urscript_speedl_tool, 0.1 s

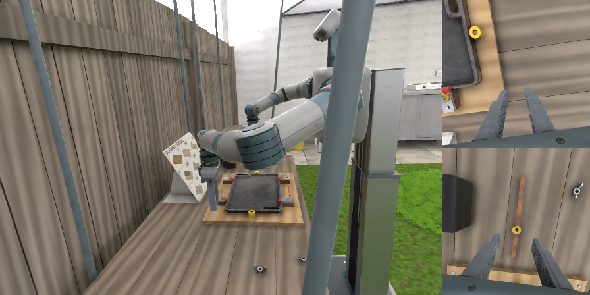R 166 481 1574, 0 100 1, 98 0 -20, 60. L -63 483 927, 0 100 1, -17 1 -98, 34. Base. Camera 1372, -2 27 96, 100 8 0

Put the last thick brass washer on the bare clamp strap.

speedl(in_tool([0.013, 0.000, 0.005, 0.00, 0.00, 0.00]), a=5) # right
rq_move(136) # right
speedl(in_tool([0.000, -0.013, -0.005, 0.00, 0.00, 0.00]), a=5) # left
rq_move(187) # left
set_base([0.000, -0.012, 0.00])
